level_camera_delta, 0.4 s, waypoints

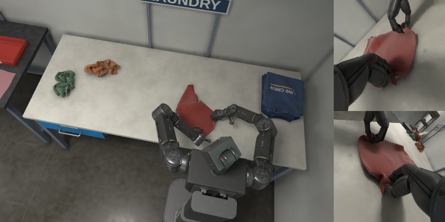R 384 1654 769, -1 100 0, -98 -1 22, 1, tips 14 39 100, 17 53 105, 3 54 104, -11 50 102, -23 52 92. L 242 1654 654, 0 100 1, -5 1 -100, 1, tips 14 -39 100, 18 -53 105, 4 -52 104, -10 -49 102, -23 -50 92. Base. Camera 2467, 2 89 45, 100 -2 0

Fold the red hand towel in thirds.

R499504501500500499499t502514493i500485495m501492498r500497500l500498500 L499504502499500501499t502485493i499516494m500508497r500502500l500501500 B500500500
